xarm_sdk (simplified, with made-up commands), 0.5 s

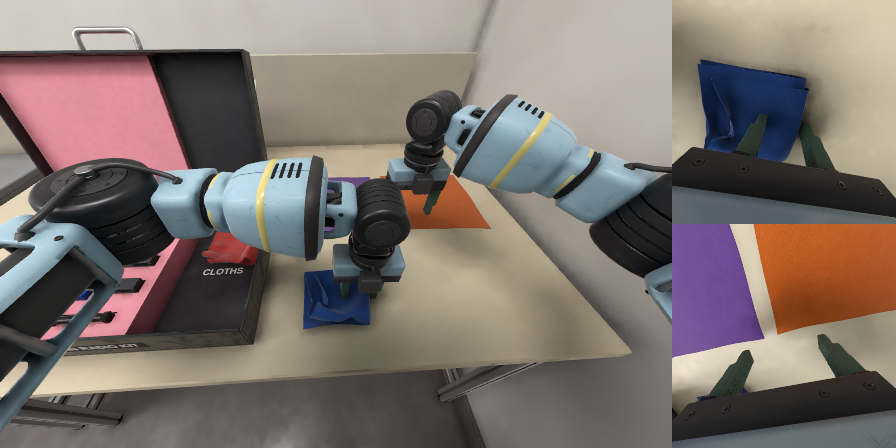R 614 -165 73, 0 0 -100, 6 -100 0, 90. L 435 -46 15, 0 5 -100, 4 -100 -5, 46. Base. Head 0 45. Camera 218 0 421, 71 0 -71, 0 -100 0
right.set_servo_cartesian([613.5, -165.5, 73.1, 179.8, -0.2, 3.3])
right.set_gripper_position(697)
left.set_servo_cartesian([435.0, -45.6, 15.4, -177.0, -0.3, 2.5])
left.set_gripper_position(356)
base.move(0.0, 0.0, 0.0)
head.move(0.0, 45.1)

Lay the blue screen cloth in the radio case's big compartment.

right.set_servo_cartesian([613.2, -165.4, 73.2, 179.8, -0.2, 3.3])
left.set_servo_cartesian([435.2, -45.2, 10.8, -177.0, -0.4, 2.5])
left.set_gripper_position(318)
base.move(0.1, 0.1, 0.0)
